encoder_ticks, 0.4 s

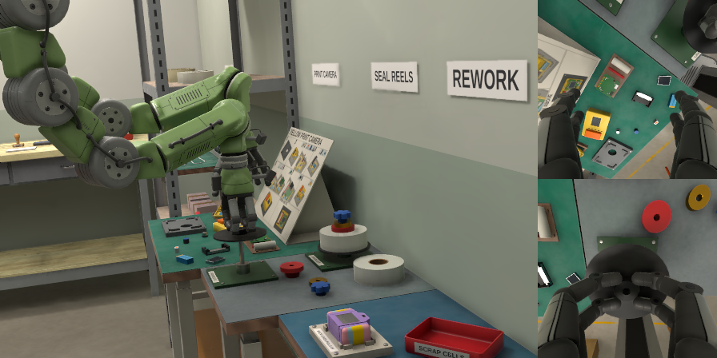R joints -11 1 27 76 133 131 -111, 494 -115 100, 0 1 -100, -27 -96 -1, 11, tips 19 -14 131, 18 14 131, -18 15 130, -18 -17 130. L joints -15 38 -1 70 130 135 160, 602 59 167, 0 -1 -100, -96 -27 0, 126, tips 18 74 147, 18 -74 147, -18 -74 147, -18 74 147. Torso joints 845. Base. Camera -178 -1411 485, 50 85 -18, 85 -51 -8
1921,2059,2357,2916,3556,3541,784,11,19,-14,131,18,14,131,-18,15,130,-18,-17,130,1881,2479,2040,2839,3526,3588,3866,126,18,74,147,18,-74,147,-18,-74,147,-18,74,147,845,0,0,2048

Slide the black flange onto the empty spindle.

1920,2087,2281,2883,3636,3412,864,0,19,-7,127,18,2,125,-18,4,125,-18,-5,124,1881,2479,2040,2839,3526,3588,3866,126,18,74,147,18,-74,147,-18,-74,147,-18,74,147,845,0,0,2048
